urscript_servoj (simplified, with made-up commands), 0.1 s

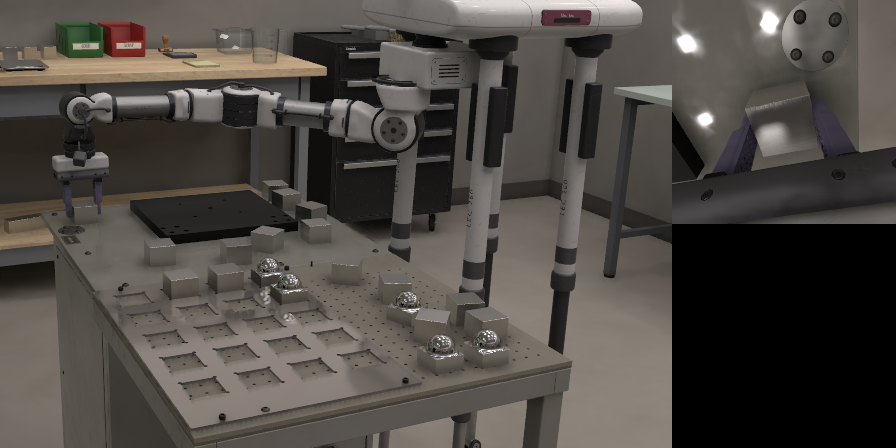R joints 41 93 -92 43 -85 92 -89, 891 -232 27, -2 2 -100, 100 0 -2, 51. Torso joints 541. Base. Camera 1339 1790 619, -45 -85 -29, -89 46 4
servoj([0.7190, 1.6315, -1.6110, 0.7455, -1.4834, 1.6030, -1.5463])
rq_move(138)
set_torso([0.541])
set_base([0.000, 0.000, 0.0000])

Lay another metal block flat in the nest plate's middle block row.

servoj([0.7095, 1.6720, -1.5981, 0.7582, -1.4701, 1.6387, -1.5219])
rq_move(161)
